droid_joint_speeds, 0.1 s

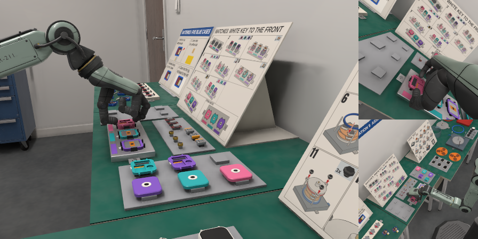R joints -35 -4 112 -8 -71 13, 471 266 820, 1 1 -100, 93 38 2, 23, tips 22 27 129, 23 84 131, 8 54 76, -14 52 68. Torso joints 672. Camera 709 -461 1050, -12 95 -28, 99 12 -3

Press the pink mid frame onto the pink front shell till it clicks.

[0.00, -0.01, -0.07, -0.01, 0.07, 0.01, 0.93, 0.000, 0.000, 0.000, 0.000, 0.000, 0.000, 0.000, 0.000, 0.000, 0.000, 0.000, 0.000, -0.001]
